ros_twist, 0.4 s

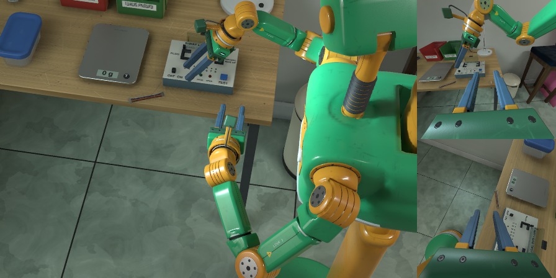R 414 -294 173, 56 12 -82, 26 -96 3, 31. L 288 -143 222, -2 -96 -28, -100 0 4, 33. Camera 259 811 1434, 5 -58 -81, -99 -14 4

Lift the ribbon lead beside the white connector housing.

right_twist: {linear: {x: 0.143, y: -0.093, z: 0.132}, angular: {x: -0.06, y: 0.37, z: 0.26}}
right_gripper: {position: 0.031}
left_twist: {linear: {x: -0.041, y: -0.217, z: -0.015}, angular: {x: 0.11, y: -0.07, z: -0.03}}
left_gripper: {position: 0.033}
